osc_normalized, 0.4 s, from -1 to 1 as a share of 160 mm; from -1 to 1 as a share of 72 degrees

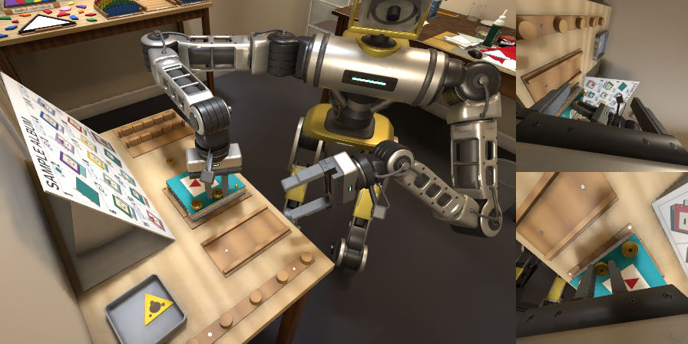R 373 -274 54, 0 1 -100, 50 -86 0, 24. L 415 -93 142, 55 -78 -29, 26 -17 95, 110. Base. Camera 796 -59 582, -69 -19 -70, -30 95 4

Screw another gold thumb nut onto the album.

[0.002, -0.001, 0.000, 0.000, 0.000, -0.706, 1.00, 0.000, 0.000, 0.000, 0.000, 0.000, 0.000, -0.99, 0.000, 0.000, 0.000]
